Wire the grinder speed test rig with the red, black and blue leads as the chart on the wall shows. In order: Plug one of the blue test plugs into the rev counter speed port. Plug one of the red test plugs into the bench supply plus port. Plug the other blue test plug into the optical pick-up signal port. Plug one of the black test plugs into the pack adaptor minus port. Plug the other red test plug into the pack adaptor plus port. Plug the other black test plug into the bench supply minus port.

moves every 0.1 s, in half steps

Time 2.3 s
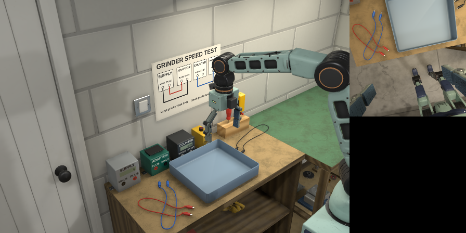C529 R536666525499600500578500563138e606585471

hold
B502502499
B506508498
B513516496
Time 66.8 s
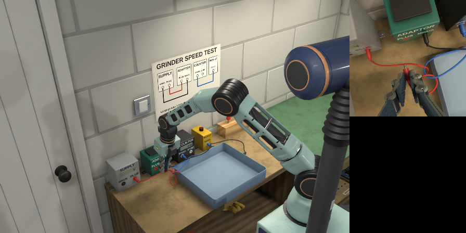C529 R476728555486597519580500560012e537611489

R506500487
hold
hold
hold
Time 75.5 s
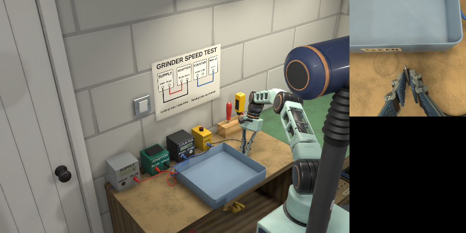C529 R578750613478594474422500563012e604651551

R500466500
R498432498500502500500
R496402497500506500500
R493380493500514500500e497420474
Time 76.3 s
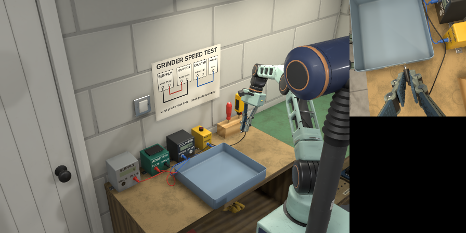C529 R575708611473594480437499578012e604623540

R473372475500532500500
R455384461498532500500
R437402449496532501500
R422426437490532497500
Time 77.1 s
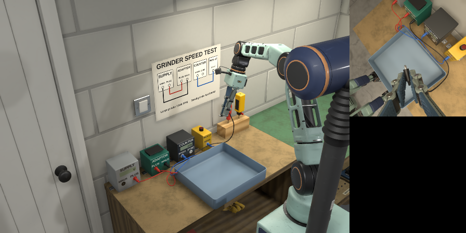C529 R545676586472595482482513598012e592597516

R399514420490532485500
R397520418496532486500
R399526418502532488500
R401532422509530491500
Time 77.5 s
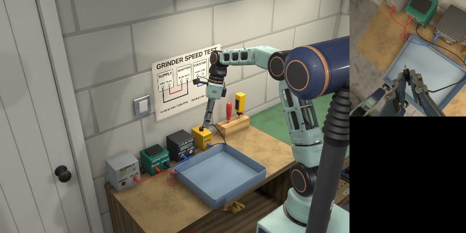C529 R522680568479597485508517598012e583593506

R402538424514530496500
R402544424516532502500
R406548425519532506500
R406556425519532510500
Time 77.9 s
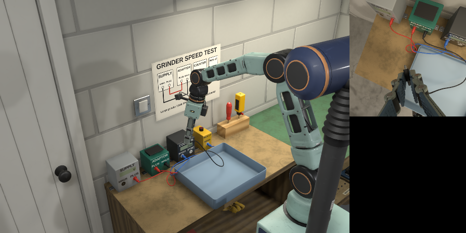C529 R501690552478597501530506595012e576589495

R406560427518534512500
R407562431514534512500
R407562437509532511500
R404566440505532507500
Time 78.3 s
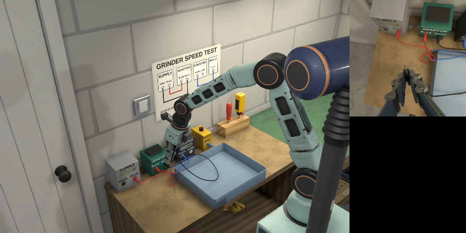C529 R481703536472595517553500585012e565590487

R402570444502532504500
R399574454502534502500
R398576471502534502500
R397576499502530502500
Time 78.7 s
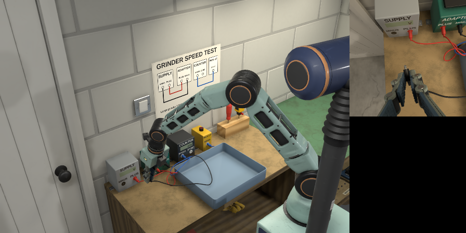C529 R459719526477594524572500569012e542603481

R401576527502524502500
R409574544500516502500
R425564548500508502500
R451546541
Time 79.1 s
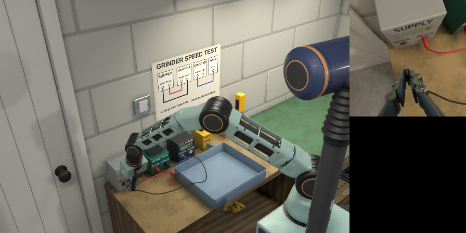C529 R440734533481594527580499560012e525625484

R475530529
R490514515
hold
R501500504
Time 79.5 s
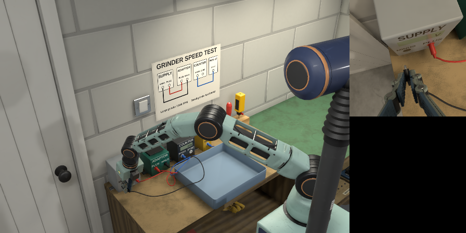C529 R436738536480594528580500560012e522631487

hold
hold
hold
R500506512500502500500
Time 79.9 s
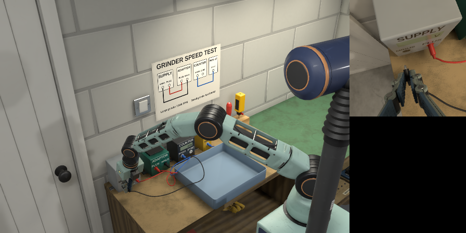C529 R436738537480594528580500560012e522631487

R499514526
R494516533
R490512532498502500500
R487504526
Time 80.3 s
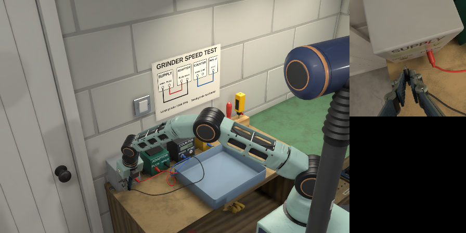C529 R435741543480594527581500558012e521636491

R487502522
R488500518
R488498516
R486498520
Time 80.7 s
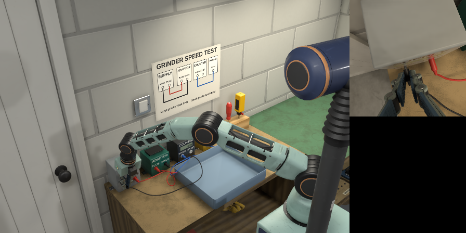C529 R433741546481594526581500558012e520642494

R487496522
R486496520
R490498517
R494498513504500503500
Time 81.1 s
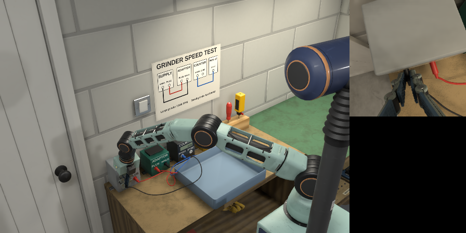C529 R432741547481595526581500558012e520644495

hold
hold
hold
R499498504
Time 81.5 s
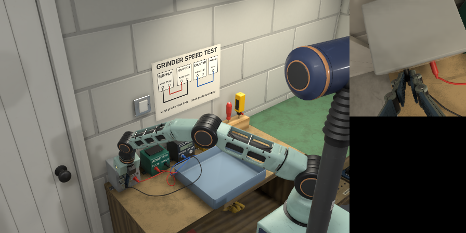C529 R432741547481595526581500558012e520644495

R503500496
hold
R503498496
hold
hold
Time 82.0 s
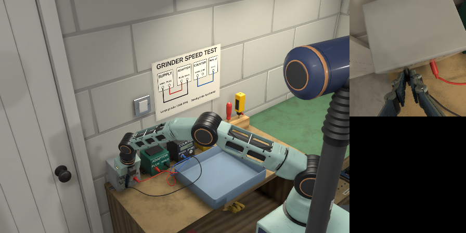C529 R432741547480594528581500558012e520641493

R502500498
R502500500500500498516
R500500500
hold
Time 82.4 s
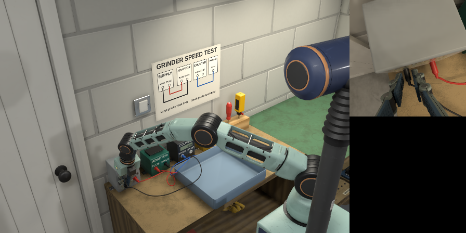C529 R432741547480594528581500558022e520642493

hold
hold
hold
R502484498
R505462493500500500540
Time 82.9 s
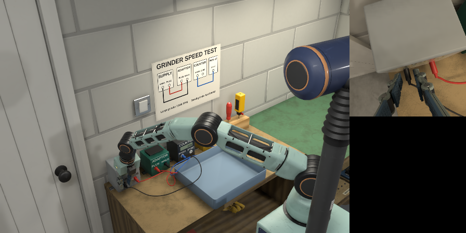C529 R432739547480594528581500558028e520642493

R514430480500500500540
R526410464500500500540
R543402442500500500532
R557408422
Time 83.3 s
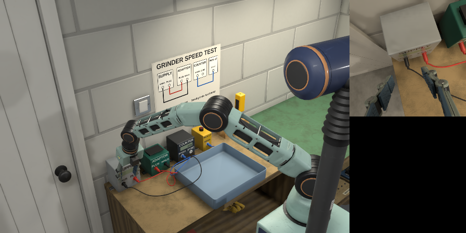C529 R439720537479594528581500558069e527624487

R562418416
R555432424
R541452444
R526470466
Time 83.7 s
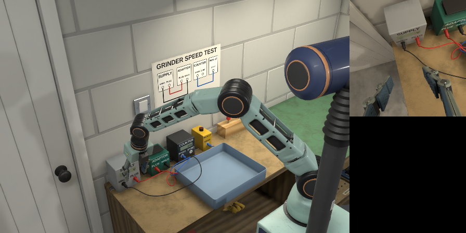C529 R450707523479594528581501558070e539605476

R512488484
hold
hold
hold
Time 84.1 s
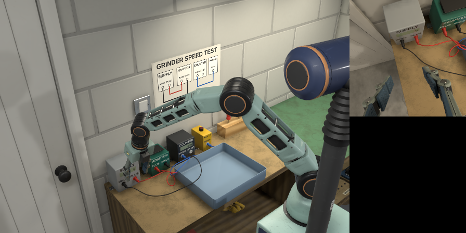C529 R450706522480594528581500558070e540604475

hold
hold
hold
hold
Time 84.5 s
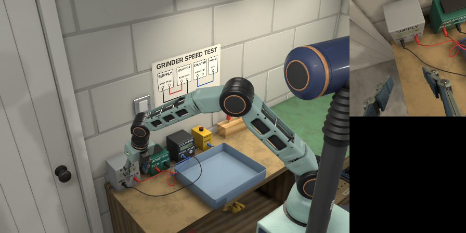C529 R450706522480594528581500558070e540604475

hold
hold
hold
hold
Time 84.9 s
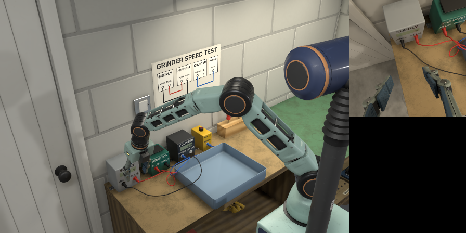C529 R450706522480594528581500558070e540604475

done
